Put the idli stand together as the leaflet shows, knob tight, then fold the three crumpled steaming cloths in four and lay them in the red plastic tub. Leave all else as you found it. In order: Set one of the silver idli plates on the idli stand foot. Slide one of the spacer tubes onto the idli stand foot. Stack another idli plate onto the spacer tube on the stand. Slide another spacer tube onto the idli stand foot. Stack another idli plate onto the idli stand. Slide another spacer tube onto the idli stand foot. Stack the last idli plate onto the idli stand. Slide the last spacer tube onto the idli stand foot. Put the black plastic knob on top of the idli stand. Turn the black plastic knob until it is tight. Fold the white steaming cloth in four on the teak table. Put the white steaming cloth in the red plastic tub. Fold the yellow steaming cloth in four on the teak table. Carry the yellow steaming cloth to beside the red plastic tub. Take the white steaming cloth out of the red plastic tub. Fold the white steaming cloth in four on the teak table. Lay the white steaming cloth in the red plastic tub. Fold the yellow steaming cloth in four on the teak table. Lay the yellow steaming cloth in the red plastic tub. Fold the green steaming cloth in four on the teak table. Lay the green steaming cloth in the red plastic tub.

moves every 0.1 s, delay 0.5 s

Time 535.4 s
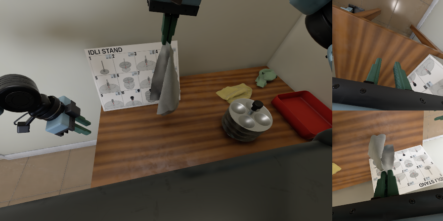C552 R501544345484598511403486480003e579514315 L430605308524597509465500594029e366543245

hold
hold
hold
hold
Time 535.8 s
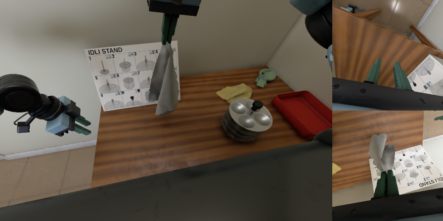C552 R501544345484598511403486480003e579514315 L430605308524597509465500594029e366543245

hold
hold
hold
hold
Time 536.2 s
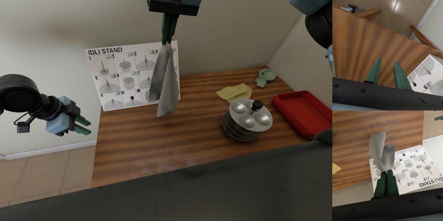C552 R501544345484598511403486480003e579514315 L430605308524597509465500594029e366543245

hold
hold
hold
hold
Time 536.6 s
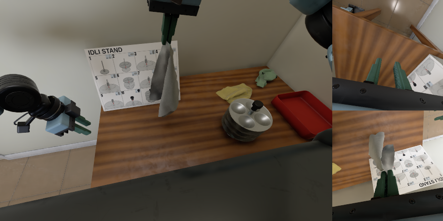C552 R501544345484598511403486480003e579514315 L430605308524597509465500594029e366543245

hold
hold
hold
hold
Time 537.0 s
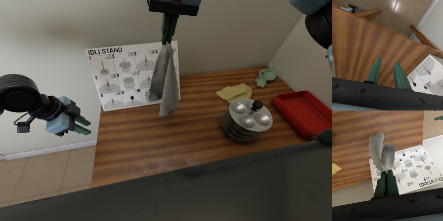C552 R501544345484598511403486480003e579514315 L430605308524597509465500594029e366543245

hold
hold
hold
hold
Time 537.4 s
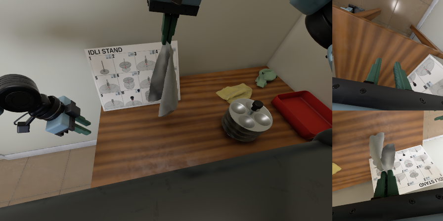C552 R501544345484598511403486480003e579514315 L430605308524597509465500594029e366543245

hold
hold
hold
hold
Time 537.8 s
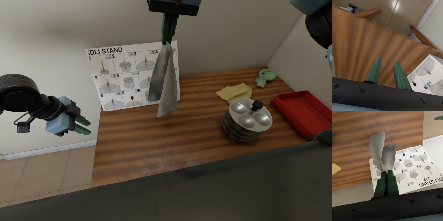C552 R501544345484598511403486480003e579514315 L430605308524597509465500594029e366543245

hold
hold
hold
hold
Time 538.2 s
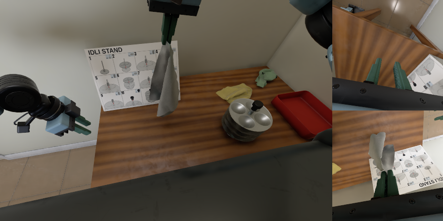C552 R501544345484598511403486480003e579514315 L430605308524597509465500594029e366543245

hold
hold
hold
hold
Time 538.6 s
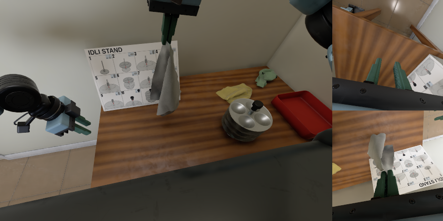C552 R501544345484598511403486480003e579514315 L430605308524597509465500594029e366543245

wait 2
L506499504501500497500
L512498508503500493500
L517498510504501490500
L520497512504501487503
L522496514504501486500
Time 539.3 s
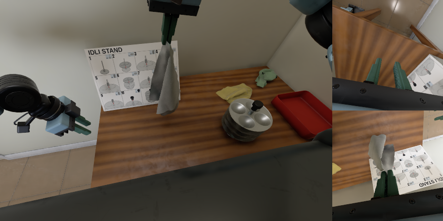C552 R501544345484598511403486480003e579514315 L430605308524597509465500594029e366543245

L523496515505501485500
L524495515506501485500
L524495514505500485500
L523495514505500485500e504509505
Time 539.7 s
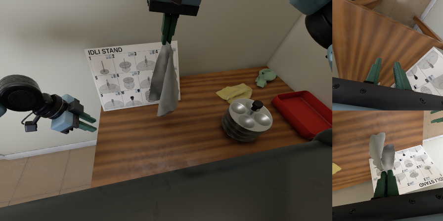C552 R501544345484598511403486480003e579514315 L437604313538591514466500594030e367545246

L523495515505501485500
L523495514505501485500
L523495514506501485500
L523495514506501485500
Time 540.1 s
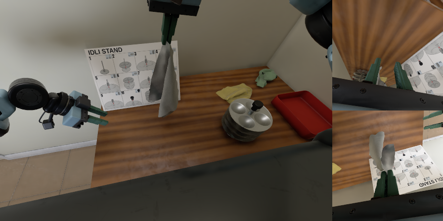C552 R501544345484598511403486480003e579514315 L447602319557580520467501594032e368550248

L523494514505500485500
L523494515505500485500
L522494514505501486503
L519495512505501487500e513521506
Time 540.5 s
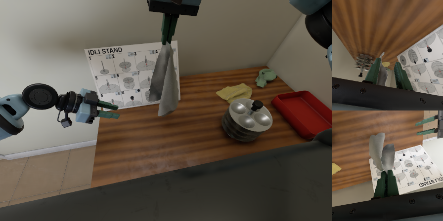C552 R501544345484598511403486480003e579514315 L457600326574563524468501595032e371557251

L516496511504500488500
L513497508503500491500
L510498505502500494500
L505498503501500496500
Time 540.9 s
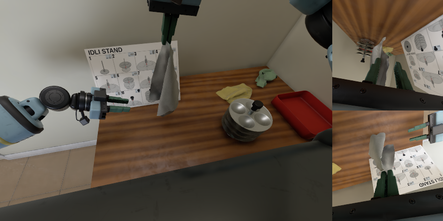C552 R501544345484598511403486480003e579514315 L467597332586543527469500595035e376567254

hold
L500500500
hold
hold
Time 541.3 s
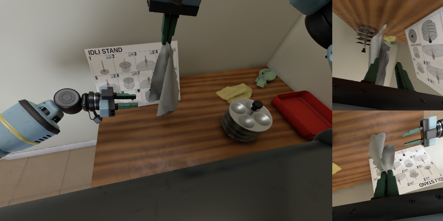C552 R501544345484598511403486480003e579515315 L473596336591529529470500595035e381574256

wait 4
L505501502501501500497
L512501503501502499495
L518503504500503498500
L520504506501504498500
L522504507
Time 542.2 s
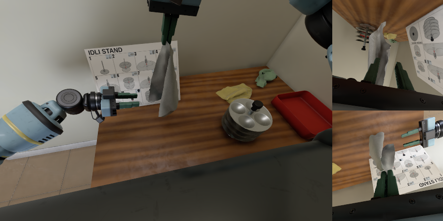C552 R501544345484598511403486480003e579515315 L474596336592527529470500595035e382575256

L522505506e513502513
L516504504
L510502502500500500500
hold
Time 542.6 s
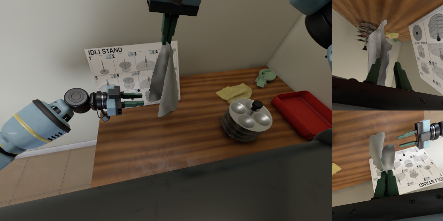C552 R501544345484598511403486480003e579515315 L480597338594525525474500597030e387578260

L501501500
hold
hold
L500500500500500500484
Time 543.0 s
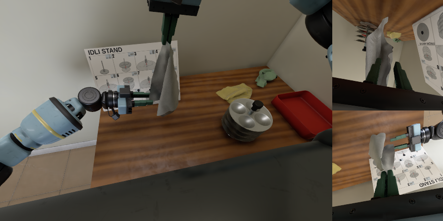C552 R501543345484598511403486480003e579514315 L488598340594524524475500597030e392579264

hold
hold
hold
L500500500500500500486
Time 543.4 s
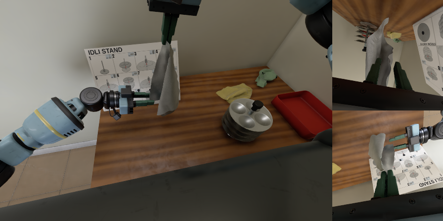C552 R501544345484598511403486480003e579514315 L488598340594524524475500597030e392579264

hold
hold
hold
hold
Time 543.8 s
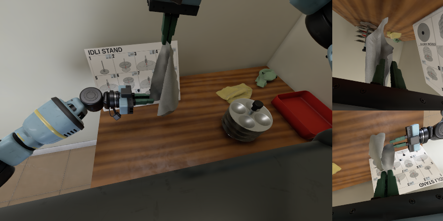C552 R501544345484598511403486480003e579514315 L488598340594524524475500597014e392579264

hold
R501502500500498500500 L498498500499500503500
R503505500500496501500 L496495499498500507500
R505507501500495502500 L493492499498500509500
R506509501499494502500 L491491499497501511500
R505509501499493502500 L490490499497501513500
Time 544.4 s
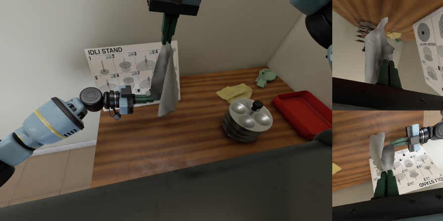C552 R501544345484598511403486480003e579514315 L488598340594524524475500597002e392579264

R505510501500492501500 L489489499497501514500
R506511500500492501500 L489489498496500513500e494464508
R505511500500493502500 L489489498496500513500
R505510501499493502500 L488489498497501513500
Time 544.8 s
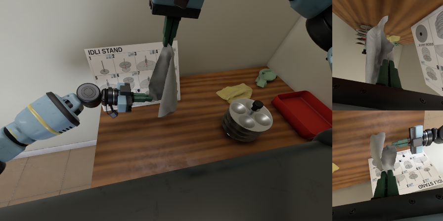C552 R502546345481598510405484474003e582517315 L486596340591535524475500597002e388570267

R504510501499492502500 L487488498497501514500
R503511501500492502500 L487488499496500514500
R504511500500493502500 L487488499496500514500
R504512500500493501500 L487488498497501513500
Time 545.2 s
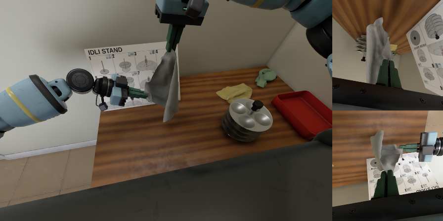C552 R505551345478597507409482463003e586521315 L481591339582553520476500597002e386555270

R503512501500493501500 L487487498497501513500
R503512501500493501500 L486488498497501514500
R503511501500493501500 L486487498497501514500e507475504
R503512501499493501500 L486487498497501513500e508474504
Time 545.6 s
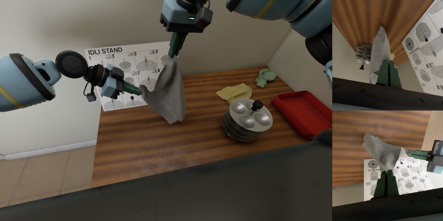C552 R506555346474597504414479453003e589526315 L476586338569570517476500597002e386543272

R503512500499493501500 L486487498497501513500e508477503
R502513500500493501500 L484487498497501514500
R502512501500493502500 L485486498497501514500
R502511501500493501500 L486489498497500512500
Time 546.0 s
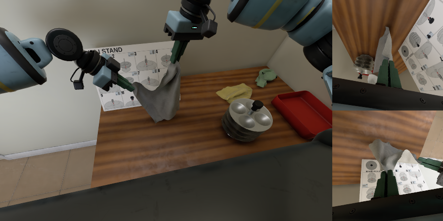C552 R508560346473596500420477444003e591529315 L469581337554583512478500598002e388533274

R502509500500494501500 L488489499498500510500
R501507500500496501500 L490491499498501508500
R500505500500497501500 L493494499498501506500
R500503500 L497497499
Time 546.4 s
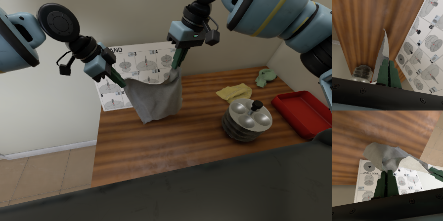C552 R509566346471596497428476436003e592534315 L463575337536593508479500598002e392524276

L499499500500500501500
hold
hold
hold
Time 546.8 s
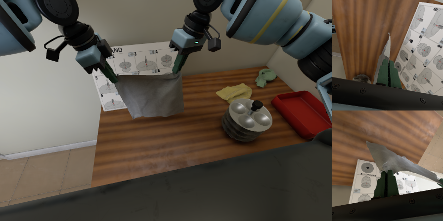C552 R509570347470595494433474430003e593536315 L458571336522597504480500598002e394520277

hold
hold
hold
hold
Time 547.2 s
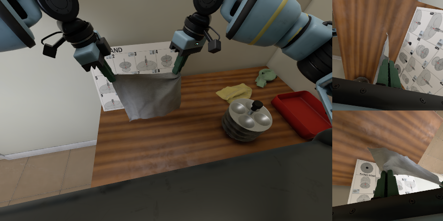C552 R509570347469595494434474430003e593536315 L457570336520598504480500598002e395519277

Re500492500
Re503484498
Re502481498
Re502480497
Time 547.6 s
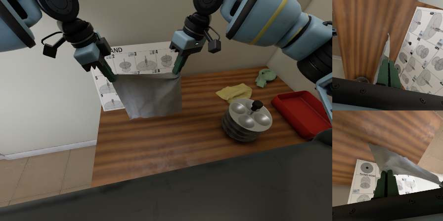C552 R509570347469595494434474430003e593536315 L457570336520598504480500598002e395519277

Re501481497
Re501480496
hold
hold
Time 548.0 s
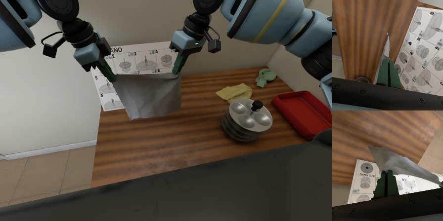C552 R509570346470595494434474430003e594530314 L457570336520598504480500598002e395519276

hold
hold
hold
hold
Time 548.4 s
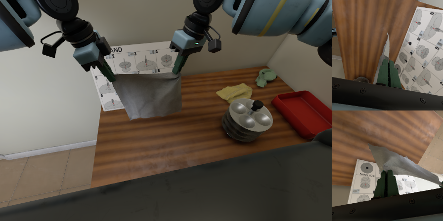C552 R509570346470595494434474430003e594523313 L457570336520598504480500598002e395519276

hold
hold
hold
hold
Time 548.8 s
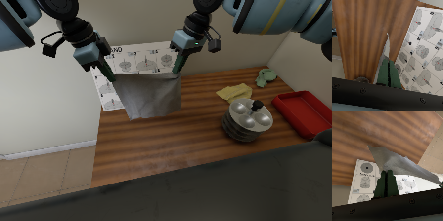C552 R509570346469595494434474430003e594523313 L457570336520598504480500598002e395519276

hold
R500501500 L500501499
R500505499499500499500 L500505498
R500510497497499498500e495500502 L500510497
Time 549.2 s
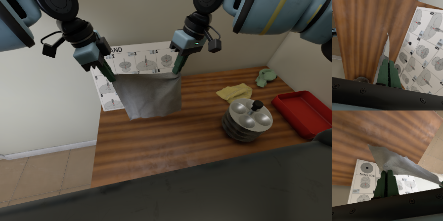C552 R509570346469595494434474430003e594523313 L457570336520598504480500598002e395519276

R501515495496499498500 L501515494
R501517493496500498500 L501518492
R502519490497501498500 L502519490e495503497
R502518488499502499500 L502519488e494503496
R503518486499502500500 L503517486
R504518485499502500500 L503518485500500500500
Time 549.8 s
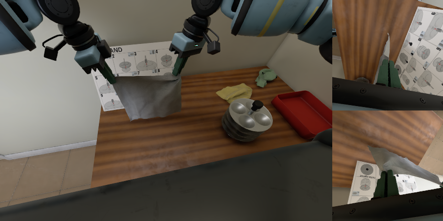C552 R509573345471595491434473430003e593524313 L457573335520598504480500598002e393521276

R504516484499502500500 L503516485
R503515483499502500500 L503516484
R503515483 L503515483
R503514483499501500500 L503514483
